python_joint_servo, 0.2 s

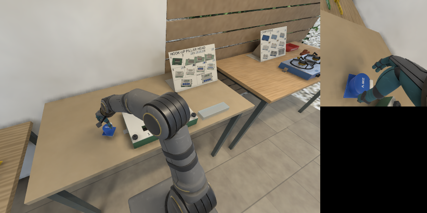R joints -7 24 14 100 2 20 -13, 536 196 106, 0 0 -100, 88 48 0, 69, tips 12 -2 104, 18 80 105, 4 80 105. Torso joints 510. Base. Camera 14 124 665, 64 -30 -70, -43 -90 0
arm.servo_j([-0.121, 0.417, 0.247, 1.749, 0.041, 0.353, -0.223])
arm.gripper.move(0.069)
arm.move_thumb(0.012, -0.002, 0.104)
arm.move_index(0.018, 0.080, 0.105)
arm.move_middle(0.004, 0.080, 0.105)
torso.move(0.510)
base.move(0.000, 0.000, 0.000)

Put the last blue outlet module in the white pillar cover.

arm.servo_j([-0.114, 0.429, 0.252, 1.758, 0.045, 0.330, -0.232])
arm.gripper.move(0.060)
arm.move_thumb(0.012, 0.003, 0.104)
arm.move_index(0.018, 0.075, 0.105)
arm.move_middle(0.004, 0.075, 0.105)
